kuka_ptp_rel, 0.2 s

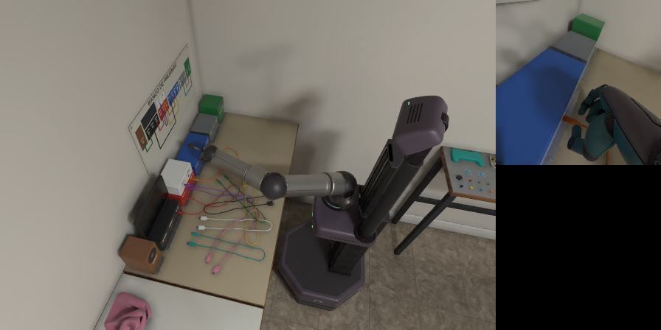R joints -31 68 -65 69 26 46 85, 723 -108 44, 35 0 -94, 0 -100 0, 9, tips 17 30 106, 18 64 108, 7 44 74, -10 41 64, -21 39 58. Torso joints 587. Base. Camera 287 805 1220, 14 -61 -78, -97 -23 0

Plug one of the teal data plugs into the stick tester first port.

PTP_REL {A1 -4.24, A2 -4.53, A3 -1.59, A4 7.83, A5 -1.21, A6 -2.15, A7 -1.95}
GRIP(10.8)
SET_thumb({thumb_x 0.7, thumb_y -1.3, thumb_z -0.3})
SET_index({index_x 0.3, index_y 0.9, index_z 0.1})
SET_little({little_x -0.5, little_y 0.2, little_z 1.0})
SET_base({forward -0.3, left 0.1, turn_left 0.02})
